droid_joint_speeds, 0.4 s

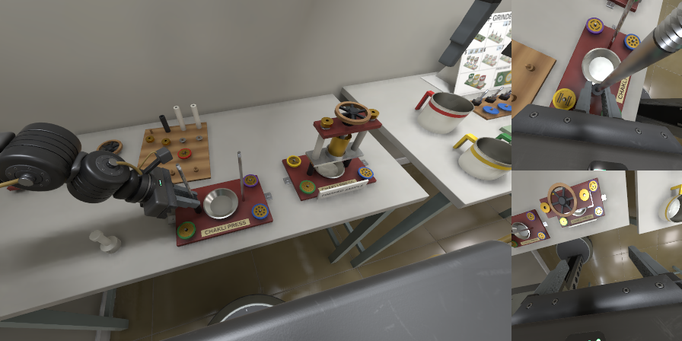R joints -1 147 19 107 -81 58 123, 358 -427 409, 0 0 -100, 0 -100 0, 110. L joints 94 39 -103 130 -42 -9 -84, 428 72 78, 11 -60 -79, -98 -17 0, 19. Torso joints 663. Base. Camera 124 -18 533, 61 -15 -78, -24 -97 0

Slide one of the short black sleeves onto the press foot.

[0.00, 0.00, 0.00, 0.00, 0.00, 0.00, 0.00, 0.00, -0.02, 0.00, 0.00, -0.01, 0.01, -0.01, -0.02, 0.71, 0.000, 0.000, 0.000, 0.000]
